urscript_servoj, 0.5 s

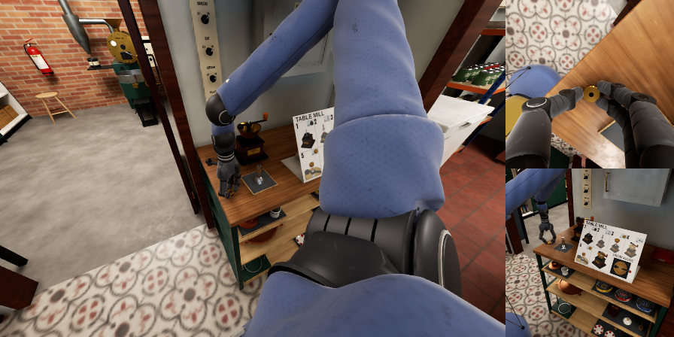R joints -37 134 20 135 -49 7 -135, 536 -365 22, 1 -1 -100, 42 -91 1, 22, tips 0 -22 176, 15 22 178, -15 22 178. Torso joints 601. Base. Head -46 40. Camera 114 -68 576, 53 -55 -65, -72 -70 0
servoj([-0.6429, 2.3378, 0.3516, 2.3591, -0.8581, 0.1147, -2.3538])
rq_move(219)
set_thumb([0.000, -0.022, 0.176])
set_index([0.015, 0.022, 0.178])
set_middle([-0.015, 0.022, 0.178])
set_torso([0.601])
set_base([0.000, 0.000, 0.0000])
set_head([-0.8022, 0.6966])

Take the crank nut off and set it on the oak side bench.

servoj([-0.6417, 2.3383, 0.3514, 2.3598, -0.8589, 0.1143, -2.3535])
rq_move(181)
set_thumb([0.000, -0.035, 0.176])
set_index([0.015, 0.032, 0.178])
set_middle([-0.015, 0.034, 0.178])
set_base([0.000, 0.000, 0.0001])
